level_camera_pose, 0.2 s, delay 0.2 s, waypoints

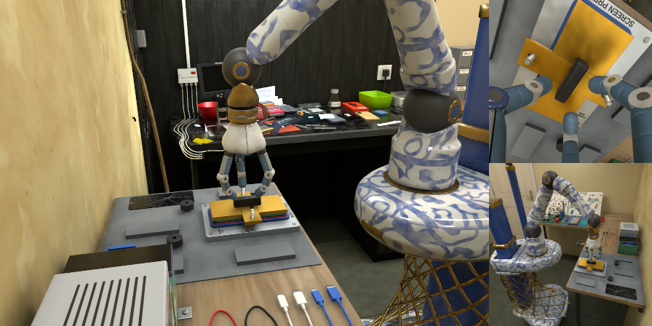R -9 338 736, -1 100 3, 17 3 -99, 45, tips 0 -30 147, 26 15 147, -27 16 147. Base. Camera 418, -1 36 93, 100 3 0
R498585434499600503517503401045t500500500i500500500m500500500 B500500500

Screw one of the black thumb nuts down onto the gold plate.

R488581438500600502505502400045t500501500m501499500
